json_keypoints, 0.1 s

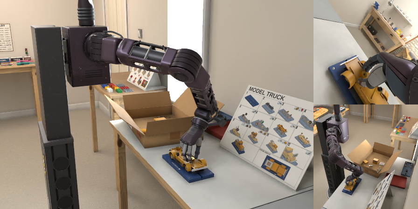R 336 -340 57, 0 0 -100, -94 -35 0, 25, tips 13 21 104, 20 58 105, 5 59 105, -8 34 55, -18 33 50. Base. Camera -217 -1262 575, 39 88 -28, 91 -41 -1
{"arm": {"points": [335.5, -339.5, 177.1, 357.2, -332.0, 57.1, 314.8, -347.7, 57.0], "thumb": [13.1, 20.5, 104.3], "index": [19.8, 58.1, 105.4], "middle": [5.2, 58.7, 104.9], "ring": [-8.4, 33.6, 55.5], "little": [-17.8, 32.7, 50.3]}, "base": [0.0, 0.0, 0.000]}

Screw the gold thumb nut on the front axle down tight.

{"arm": {"points": [335.2, -339.9, 176.5, 354.8, -333.4, 56.6, 316.5, -346.9, 56.5], "thumb": [13.1, 24.5, 104.3], "index": [19.8, 53.1, 105.4], "middle": [5.2, 54.7, 104.9], "ring": [-8.8, 33.6, 54.9], "little": [-17.5, 32.8, 50.4]}}
